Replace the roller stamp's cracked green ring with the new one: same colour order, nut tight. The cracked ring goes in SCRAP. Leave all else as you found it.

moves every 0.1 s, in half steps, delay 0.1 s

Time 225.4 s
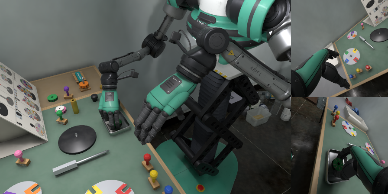C537 R467657417500600500503500400041t515517624i524573625m506573625r490542556l478542551e508616511 L507594349499600501589500546096t515512623i521394624m504394625r488393622l472396602e603587349

Rt500498500i500502500m500502500
Rt500496500i500505500m500505500l500500501
Ri500506500m500506500r500499502l500499503
Rr500499506l501497504
Rr500499505l500499504
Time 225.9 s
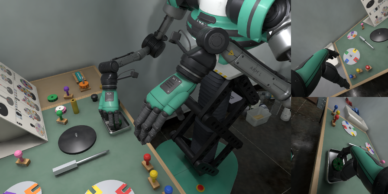C537 R467658417500600500503500400050t515514624i524578625m506579625r490542557l478541552e508616511 L507594349499600501589500546096t515512623i521394624m504394625r488393622l472396602e603587349

R501498498l500499502
R500484500r500500502l500500502
R500466500r500500502
R498446501500504500500r500500502l501500502
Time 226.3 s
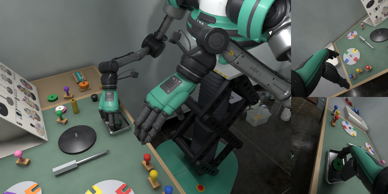C537 R467656417501600500503500400053t515513624i524580625m506581625r490541562l478539556e508616511 L507594349499600501589500546096t515512623i521394624m504394625r488393622l472396602e603587349

R495434505500506500500r500500502
R477430514500510500500r500500502l500500502
R455434527500514500500l500500502
R433454540500516500500r500500501
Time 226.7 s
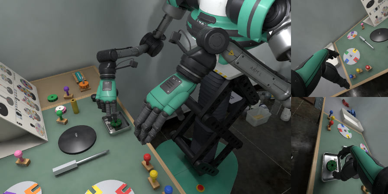C537 R465644418500600500499500400053t515513624i524581625m506581625r490541565l479539558e505615511 L507594349499600501589500546096t515512623i521394624m504394625r488393622l472396602e603587349

R416478547500518500500
R406494553500522500500
R406498555500524500500
R406498555500526500500
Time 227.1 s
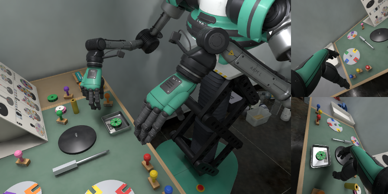C537 R449638428500600500486500401053t515513624i524581625m506581625r490541566l479539559e500611514 L507594349499600501589500546096t515512623i521394624m504394625r488393622l472396602e603587349

R406500553500526500500
R406500553502526501500
R406500553502528501500
R406498553499528502500
